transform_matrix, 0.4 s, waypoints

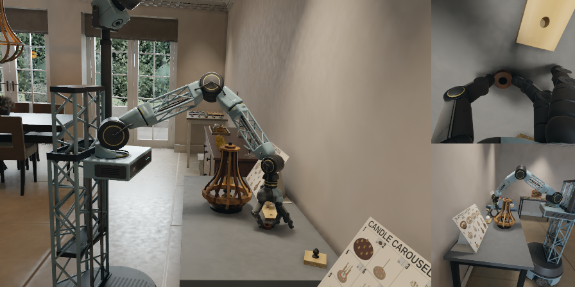R 786 -6 26, 0 0 -100, 96 28 0, 33, tips 0 -30 175, 30 104 172, 0 27 178, -30 104 172. Base. Camera 655 -1475 674, -8 98 -20, 99 10 5
matrix: -0.278 0.961 -0.002 0.786 0.961 0.278 -0.003 -0.006 -0.002 -0.002 -1.000 0.026; gripper: 0.033; thumb: 0.000 -0.030 0.175; index: 0.030 0.104 0.172; middle: 0.000 0.027 0.178; ring: -0.030 0.104 0.172
base: 0.000 0.000 0.000

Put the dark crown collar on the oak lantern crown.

matrix: -0.279 0.960 -0.002 0.772 0.960 0.279 -0.003 0.008 -0.002 -0.003 -1.000 0.089; gripper: 0.018; thumb: 0.000 -0.018 0.172; index: 0.030 0.095 0.176; middle: 0.000 0.010 0.172; ring: -0.030 0.098 0.175
